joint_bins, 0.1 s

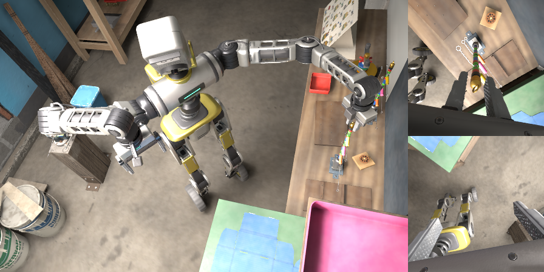R joints -3 131 39 107 -39 103 -141, 298 -271 564, 0 0 -100, 0 -100 0, 110. L joints 93 51 -80 62 -94 101 92, 535 408 353, 1 0 -100, 99 -15 1, 26. Torso joints 476. Base. Camera 863 -241 1388, -52 16 -84, 55 82 -19

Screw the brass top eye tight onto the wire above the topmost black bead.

128 128 128 128 128 128 128 255 127 127 129 128 127 128 166 61 128 128 128 128
